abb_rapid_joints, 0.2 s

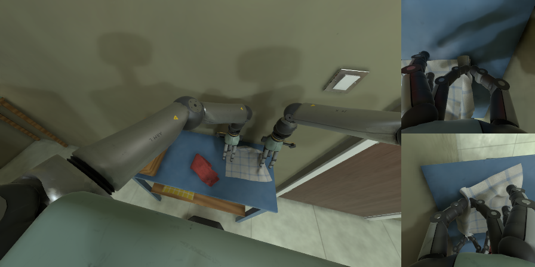R joints 94 32 -124 82 -58 7 -38, 582 -247 70, 0 1 -100, -100 1 0, 0, tips 0 -10 146, 23 77 145, 0 6 148, -23 78 145. L joints 82 -15 -127 41 -60 20 -26, 597 -51 28, 0 0 -100, 100 0 0, 0, tips 0 13 144, 23 -78 145, 0 -4 146, -23 -78 145. Torso joints 788. Base. Camera 130 15 728, 60 14 -79, 23 -97 0
T_ROB_R: MoveAbsJ [93.6,31.8,-124.1,81.9,-57.9,7.1,-38.3], vmax, fine, tool0;
T_ROB_R: g_MoveTo 0.0;
T_ROB_R: Set_thumb [0.0,-10.0,145.9];
T_ROB_R: Set_index [23.0,77.1,144.7];
T_ROB_R: Set_middle [0.0,6.1,148.4];
T_ROB_R: Set_ring [-23.0,77.6,145.4];
T_ROB_L: MoveAbsJ [82.1,-14.8,-126.9,41.2,-59.7,19.8,-25.9], vmax, fine, tool0;
T_ROB_L: g_MoveTo 0.0;
T_ROB_L: Set_thumb [0.0,12.7,144.3];
T_ROB_L: Set_index [23.0,-77.8,144.8];
T_ROB_L: Set_middle [0.0,-4.1,146.0];
T_ROB_L: Set_ring [-23.0,-77.8,145.4];
Set_torso [787.7];
Set_base [0.0,0.0,0.0];

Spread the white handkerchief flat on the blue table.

T_ROB_R: MoveAbsJ [94.0,31.9,-124.0,81.9,-58.3,7.5,-38.3], vmax, fine, tool0;
T_ROB_R: Set_thumb [0.0,16.6,130.2];
T_ROB_R: Set_middle [0.0,-34.7,119.6];
T_ROB_R: Set_ring [-23.0,77.3,145.5];
T_ROB_L: Set_thumb [0.0,-10.9,131.5];
T_ROB_L: Set_index [23.0,-77.9,144.7];
T_ROB_L: Set_middle [0.0,29.7,121.4];
T_ROB_L: Set_ring [-23.0,-77.7,145.4];
Set_base [-0.1,-0.2,0.0];
